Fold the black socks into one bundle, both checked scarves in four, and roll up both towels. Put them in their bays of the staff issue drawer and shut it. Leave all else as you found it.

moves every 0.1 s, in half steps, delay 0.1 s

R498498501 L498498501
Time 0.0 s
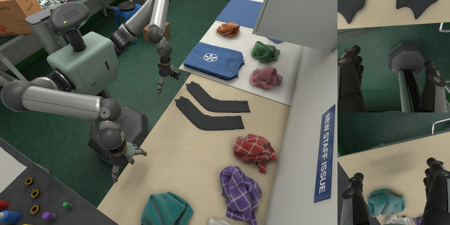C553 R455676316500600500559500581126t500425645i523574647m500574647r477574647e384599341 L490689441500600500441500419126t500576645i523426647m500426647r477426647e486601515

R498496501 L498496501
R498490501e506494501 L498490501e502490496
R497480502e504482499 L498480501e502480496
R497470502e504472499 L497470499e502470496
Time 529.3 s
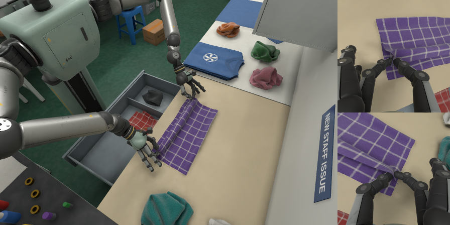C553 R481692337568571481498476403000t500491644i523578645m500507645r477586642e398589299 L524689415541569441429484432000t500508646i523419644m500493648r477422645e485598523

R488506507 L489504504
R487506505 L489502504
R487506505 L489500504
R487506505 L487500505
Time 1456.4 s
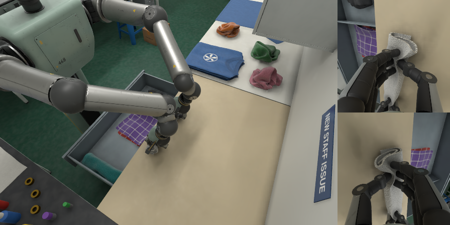C553 R479690348470593519417464543007t500487642i523502644m500511648r477504645e431589333 L500690386467593515582536455005t500517643i523503644m500494648r477500646e483588430

R504504495t500513495i500497498m500488495r500496497 L510504497t500485495i500502498m500511494r500506496
R503504494496500497500t500505500i500505501m500496498r500504500 L511504499498500496500t500492499i500491501m500500497r500495499
R502504495495500494500t500498502i500511502m500502499r500510501 L507502501496500493500t500497501i500485502m500494498r500489500
R502502495495502491500t500497503i500511502m500503499r500510502 L504502500497500490500t500500502i500483502m500493499r500487500
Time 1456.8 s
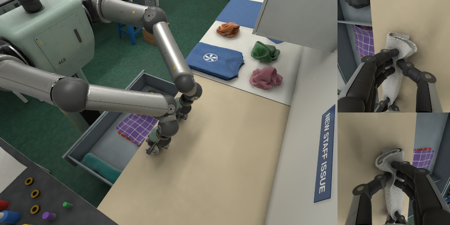C553 R480691347471594518416466543009t500486643i523506645m500513648r477507645e431590334 L502690385468594514582534454007t500516643i523499645m500491648r477495646e482589429

R501502497495502491500i500510501r500508501 L503502501496498488500t500500502i500486502m500496499r500490501
R500502496492500489500t500496501i500509501m500502499r500507501 L501500502493500488500t500503501i500487501m500495499r500490500
R499500498491500487500m500500498 L503498501493500486500t500502501i500491500r500492500
R502498499493500486500t500496500i500507500m500501499r500506501 L503498501493500486500t500504500i500492500m500495499r500492500
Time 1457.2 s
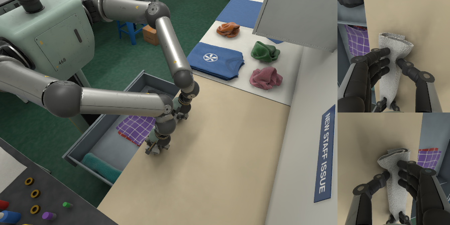C553 R481691346478596514415474545017t500483646i523517647m500517647r477516647e429588328 L503691384476597510585526454015t500517645i523482647m500484646r477483646e485587435

R502498499493500486500t500498500r500505500 L501500497493500488500i500497500m500496500
R502500499493500486500t500498500i500505500m500502500r500506500 L501500497493500488500i500500501m500496500r500495500
R504500498493500488500r500505500 L502498499493500488500t500503499i500501500m500496500r500496500
R504498498494500489500t500498499i500503500m500502499r500505500 L502498499494500489500t500503500r500497501
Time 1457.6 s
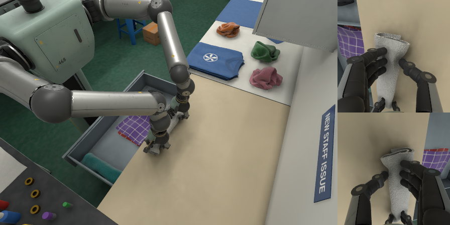C553 R482691346488599509413485546023t500480646i523522647m500520647r477521646e425586322 L504691384486599505587515453024t500520645i523478647m500479646r477477646e487585441

R504498498494500489500t500498499m500501499 L504498498495500491500t500504500i500500499m500497501r500497501
R502498499493500486500t500497500i500502500m500501499r500503500 L504498498493500488500r500499501
R501496497492500484500t500496500i500502500m500501500r500503500 L502498499491500482500t500503500i500499500m500498501r500499500
R503496496491500482500t500497500m500501500 L500498500491498482500
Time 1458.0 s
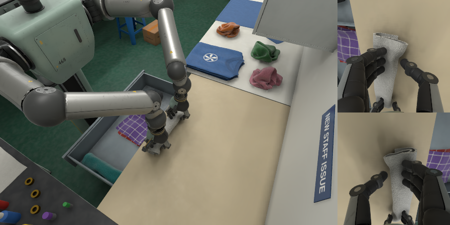C553 R483691345497600505412495547029t500478645i523525647m500524646r477525646e423584319 L505690383494600500588505453030t500523645i523477646m500475647r477474647e489583446

R504498498491502482500t500496500i500502500m500501500r500502500 L503496501491498482500t500503500i500498500m500498500r500499500
R502498499492502484500m500501500 L504498498492500484500i500498500
R502496499493500486500 L504498498493500486500r500501500
R502492499i500499500m500499500r500499501 L500492500496500493500
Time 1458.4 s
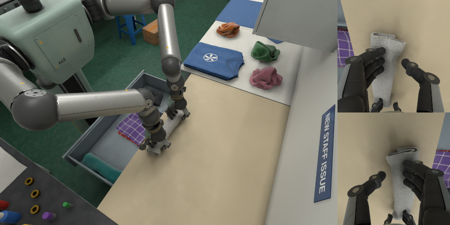C553 R484690345509600498412508547035t500474645i523527647m500526646r477528646e420583315 L506690383507600494588491453035t500526645i523475647m500473647r477472647e490582451

R500490500500500500500i500499500m500499500 L498488501500500500500t500501500i500499500
R498488501502500504500 L498488501502500504500r500502500
R496486502502500504500t500499500i500499500r500499500 L498488501503500505500t500501500
R496486500503500505500 L496486502503500505500i500501500m500501500r500502499
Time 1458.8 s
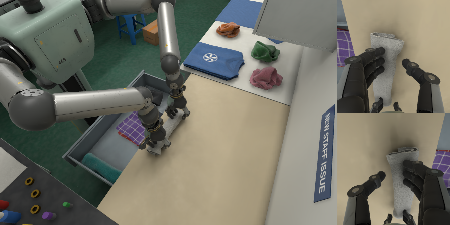C553 R484688345509600498412508547035t500473645i523527647m500526646r477527647e419581314 L506688383506600494588491453036t500527645i523474647m500473647r477473647e490581453

R496486500503500505500 L496484502502500504500t500501500i500501500r500501500
R496486502502500504500 L496484502502500504500i500501500
R496486502502500504500 L496486502502500504500i500499500
L496492502502500504500
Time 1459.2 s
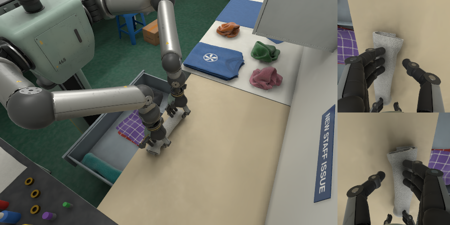C553 R484685345505600500412505547035t500473645i523526647m500526646r477527647e419580315 L506685383503600495588495453036t500527645i523475647m500474647r477474647e490579452

hold
hold
R498498501
Rt500498500i500501500m500502501r500501500 L499496503t500501500i500499500m500499500r500498500
R498496505t500495500i500505500m500505501r500504500 L505490513t500505500i500496500m500495500r500495500
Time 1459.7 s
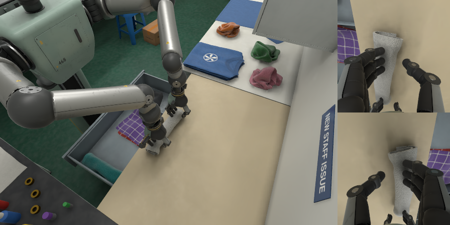C553 R484684345505600500412504547036t500473645i523526647m500526646r477527647e419580315 L506684383502600496588496453036t500528645i523473647m500474647r477474647e490579452

R500496509501498502500t500494500i500506500m500506500r500506499 L509484527496500500500t500507500i500494500m500493500r500493500
R501494511t500495500 L511482535
R501494511501500502500 L511482535496500502500
R500496509r500501500 L511482535496500502500
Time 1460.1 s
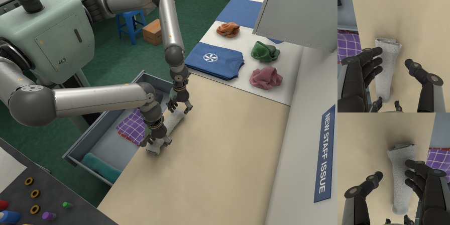C553 R484684347504600501412503547046t500467645i523532647m500531647r477532646e420579316 L508681388502600494588496453048t500533645i523468647m500468647r477468647e491577458

R498496510501500502500m500501500 L509480534496500500500i500499500
R499496512501500502500 L506480533496500500500
R500496513501500502500 L506482533496500502500
R500498513501500502500 L507482535496500502500
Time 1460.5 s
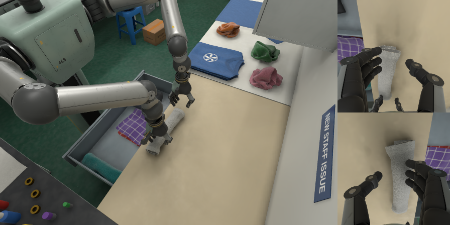C553 R484683349502600502412501547048t500467645i523532647m500532646r477532646e421579317 L511677396501600491588495454049t500534645i523467647m500467647r477467647e491575468

R502498512t500498500i500502500m500501500r500501500 L507480535496500500500t500502500i500499500m500499500r500499500
R502498512t500495500i500505500m500505500r500505500 L502480535495500498500t500505500i500495500m500495500r500495500
R500498513t500491500i500508500m500508500r500508500 L502480535494500497500t500508500i500492500m500492500r500492500
R499500516501500502500t500489500i500510500m500511500r500511500 L501480536494500497500t500511500i500489500m500489500r500489500
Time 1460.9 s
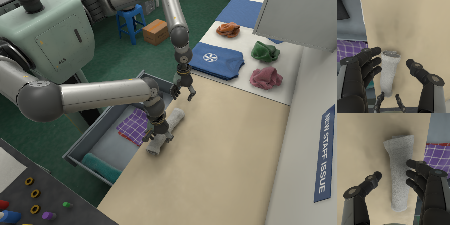C553 R485683352501600502412500547053t500464645i523535647m500535647r477535646e422580319 L512674403501599487588493454054t500537645i523465647m500465647r477465647e491574478

R501500515t500489500i500510500m500511500r500510500 L497480538494498497500t500512500i500488500m500489500r500488500
R501500515m500507500r500507500 L496480536495498496500i500492500m500492500
R501498515 L494480537495498494500
R502498517i500502500 L491482539494500497500
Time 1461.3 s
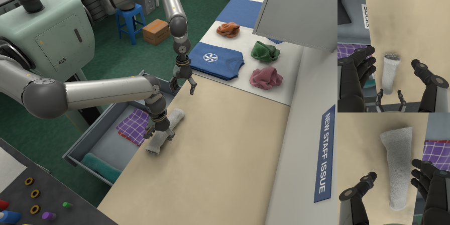C553 R486683355500600502412499547074t500454645i523545647m500545647r477545646e424580322 L513669411505598482588488455077t500548645i523453647m500454647r477453647e489573490

R502500517m500501500 L489480540494500497500
R503500519 L487480541495500496500
R503500519 L486480539495498496500
R501500520 L486480541493498495500
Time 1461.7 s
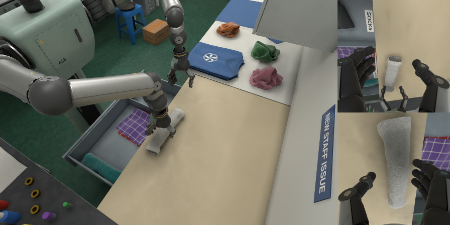C553 R487684359501600502412499547076t500452645i523546647m500546647r477546646e426581324 L511666420508597478588483456079t500549645i523453647m500453647r477452647e485573503

R501502520 L482480543493500495500
R503502519 L481480542495500496500
R504500520 L480480540495498496500
R502502521 L479480542494498497500
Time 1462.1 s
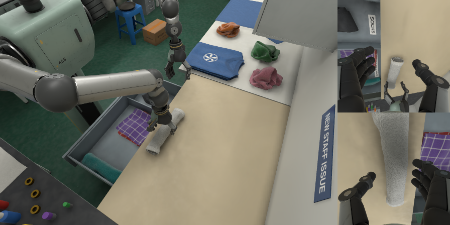C553 R488684364501600502412500547076t500452645i523546647m500546647r477546646e428582327 L508661429512596473588477458079t500549645i523453647m500453647r477452647e479575516

R501502520 L478480541494500497500
R500500513 L486486525
hold
hold
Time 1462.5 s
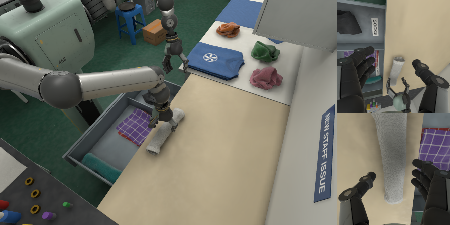C553 R489685368501600502412500547076t500452645i523546647m500546647r477546646e429582330 L505658436514594470587474459079t500549645i523453647m500453647r477452647e472579527

hold
hold
L496498502
hold
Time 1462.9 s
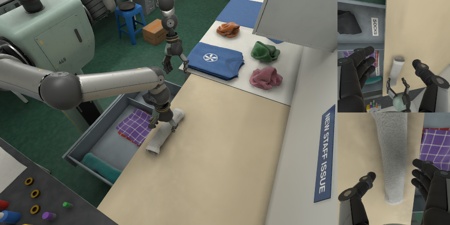C553 R489685367501600502412499547076t500452645i523546647m500546647r477546646e429583330 L505659436514594470587474459079t500549645i523453647m500453647r477452647e472579527

L496498500
hold
hold
hold
R497506499 Le501508497
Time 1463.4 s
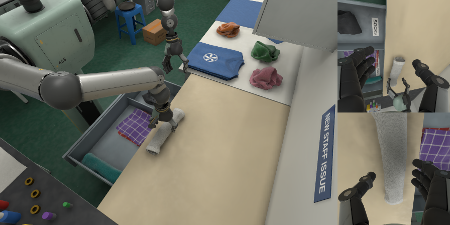C553 R489685367501600502412499547076t500452645i523546647m500546647r477546646e429583330 L505659436514594470587474459079t500549645i523453647m500453647r477452647e472579527

R497512499t500499500i500501500m500501500r500501500
R497512499
R497510499
R496514500
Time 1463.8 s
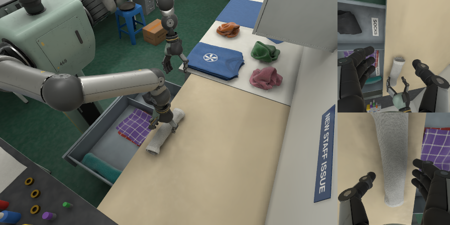C553 R489687367501600502412499547077t500452645i523547647m500547647r477546646e429585330 L505658436514594470587474459079t500549645i523453647m500453647r477452647e472580527

R497512499t500499500i500501500r500501500
R497512499
R497512499
R497512499
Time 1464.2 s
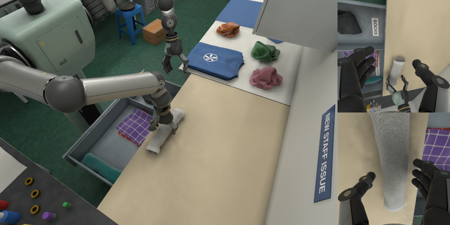C553 R489690367500600502412499547078t500451645i523547647m500547647r477547646e430587331 L505659436514594470587474459079t500549645i523453647m500453647r477452647e472580527

R497510499
R497508499
R497508499
R497510499
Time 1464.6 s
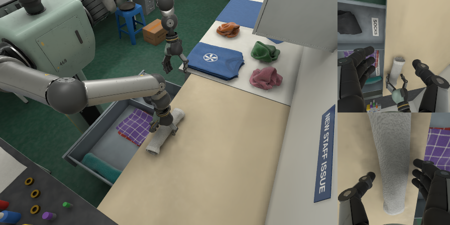C553 R489693367501600502412499547078t500451645i523547647m500547647r477547646e430588331 L505659436514594470587474459079t500549645i523453647m500453647r477452647e472580527

R497510499
R497508499
R497508499
R497510499
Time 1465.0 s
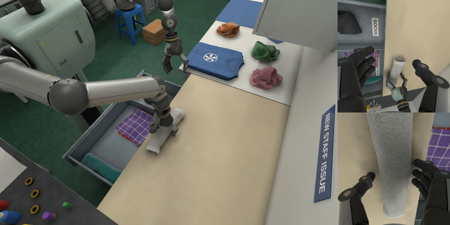C553 R489695367501600502412500547078t500451645i523547647m500547647r477547646e430590331 L505659436514594470587474459079t500549645i523453647m500453647r477452647e472580527

R497510499
hold
hold
Rt500502500i500499500m500498500r500498500
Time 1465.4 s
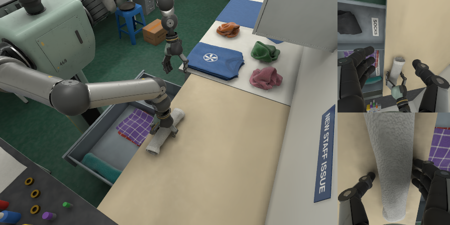C553 R489697367501600502412499547078t500451645i523547647m500547647r477547646e430591332 L505659436514594470587474459079t500549645i523453647m500453647r477452647e472580527

Rt500503500m500499500
Rt500506500i500497500m500497500r500497500
R497498499501500502500t500502500r500497500
Ri500499500m500499500r500499500
Rt500506500i500496500m500496500r500495500
Rt500499500i500500499m500499500r500499500
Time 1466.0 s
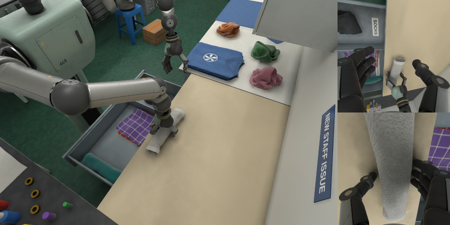C553 R489697367500600503412499547072t500455645i523545647m500544647r477544646e431591332 L505659436514594470587474459079t500549645i523453647m500453647r477452647e472580527

Rt500504500i500498500m500497500r500497500
Rt500501500i500499500m500499500
Rt500504500i500495500m500495500r500496500
Ri500498500m500498500r500498500
Rt500507499i500496500m500496500r500496500
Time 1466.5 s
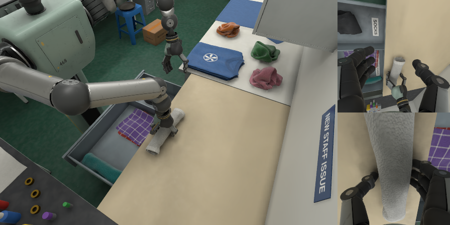C553 R489697367500600503412499547064t500458645i523541646m500540647r477540646e431591332 L505659436514594470587474459079t500549645i523453647m500453647r477452647e472580527

Rt500501500i500498500m500498500r500499500
Rt500501500i500499500m500499500
Rt500504500i500497500m500497500r500497500
Rt500501500i500499500m500499500r500499500
Rt500503500i500495500m500495500r500496500
Rt500504500i500495500m500495500r500495500
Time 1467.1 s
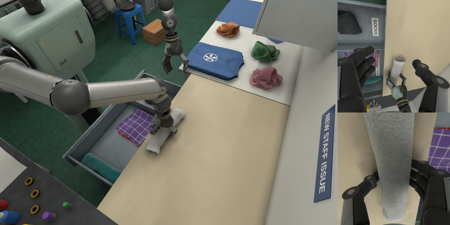C553 R489697367500600503412499547057t500463645i523538647m500537647r477537647e431591332 L505659436514594470587474459079t500549645i523453647m500453647r477452647e472580527

Ri500495500m500495500
Rt500505500i500495500m500495500r500495500
Rt500504500i500495500m500495500r500495500
Rt500505500i500495500m500495500r500495500
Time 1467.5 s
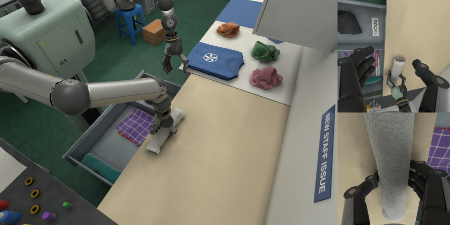C553 R489697367500600503412499547047t500467645i523533647m500532647r477532647e431591332 L505659436514594470587474459079t500549645i523453647m500453647r477452647e472580527

Ri500495500m500495500r500495500
Rt500505500i500495500m500495500r500495500
R497498499503500501500t500502500i500499500m500499500r500499500
Rt500506498i500497499m500497499r500497499
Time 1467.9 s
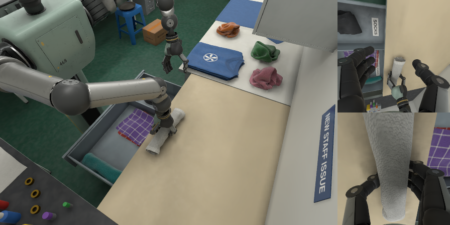C553 R489697367500600503412498547037t500471645i523527647m500526647r477526647e431591332 L505659436514594470587474459079t500549645i523453647m500453647r477452647e472580527

Rt500511497i500495499m500494499r500495499
Rt500514496i500493498m500493498r500493498
Ri500494499m500494499r500494499
Rt500509498i500494499m500494499r500494499
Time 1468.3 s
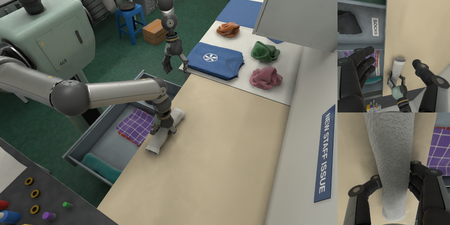C553 R489697367499600504412498547024t500480643i523523645m500522646r477522645e430591332 L505659436514594470587474459079t500549645i523453647m500453647r477452647e472580527

hold
Rt500504499i500497500r500497500
Rt500502500
Rt500500501i500500501m500497500r500500501
R497488499497500499500t500499501m500498500
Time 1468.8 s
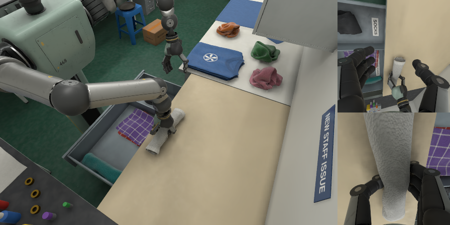C553 R489697367499600504412498547021t500482643i523520645m500521646r477519645e430591332 L505659436514594470587474459079t500549645i523453647m500453647r477452647e472580527

R497476499t500499501i500501501r500500501
R498472501497500499500m500498500
R497472499497500499500
R496470500497500499500
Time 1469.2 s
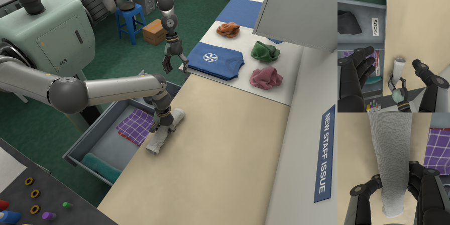C553 R489692367500600502412499547023t500480644i523521647m500520646r477520647e430589332 L505659436514594470587474459079t500549645i523453647m500453647r477452647e472580527

R497470499497500499500i500499500
R497470499t500499500
R496472500
R495472498500498500500
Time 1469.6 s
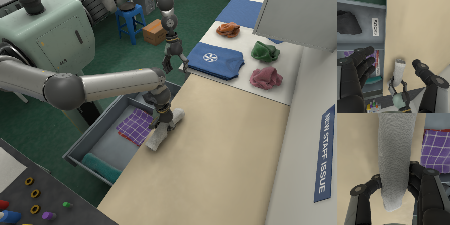C553 R489686367500600500412500547023t500479644i523520647m500520646r477520647e430585331 L505659436514594470587474459079t500549645i523453647m500453647r477452647e472580527

R495474498500496500500
R495472498
R493472499500498500500
R493472499500498500500
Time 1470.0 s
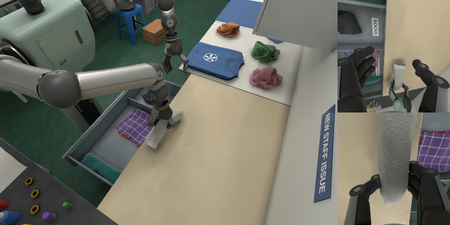C553 R488681367500600500411500545024t500478645i523520647m500520646r477520647e429581330 L505659436514594470587474459079t500549645i523453647m500453647r477452647e472580527

R493474499500498500500
R493474499500498500500
R491474500500498500500
R491474500500498500500
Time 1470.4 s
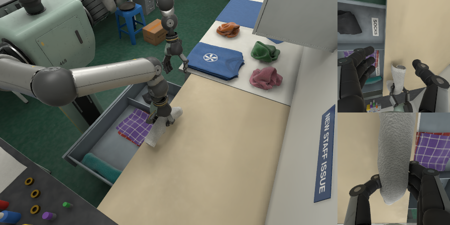C553 R487675367500600500410500544024t500478645i523520647m500520646r477520647e428578329 L505659436514594470587474459079t500549645i523453647m500453647r477452647e472580527

R493476499500498500500
R495484498500498500500
R495494498
Re500492504
